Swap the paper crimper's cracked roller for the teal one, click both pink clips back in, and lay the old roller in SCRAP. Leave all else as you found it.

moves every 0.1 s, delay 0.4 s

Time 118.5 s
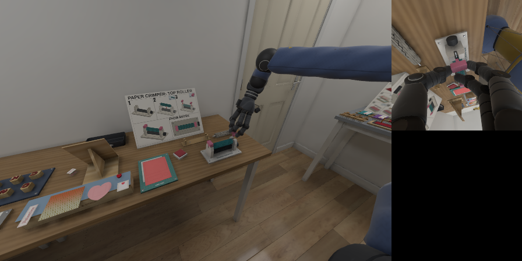C531 R551586398461589475516480403015t500479675i515529679m485505671e656505333 E485531

R500505497
R500509497
R500511498
R499511499500500500500
R499509500
R499507500
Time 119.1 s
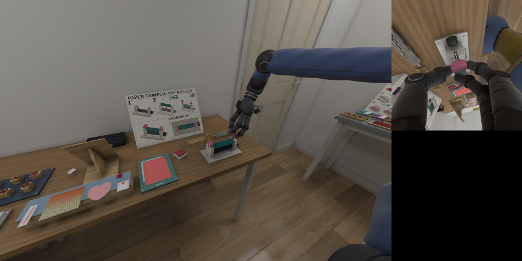C531 R551588397461589475516480403015t500480675i515529679m485505671e656507334 E485531

R499508499t500518493i500467488
R499508499
Rt500521491i500471491
hold
hold
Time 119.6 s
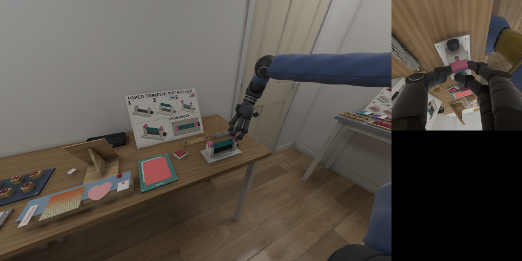C531 R551592398461589475516480403014t500481675i515530679m485505671e657509335 E485531

hold
hold
R500500497e502499497
R500494497
R500494498
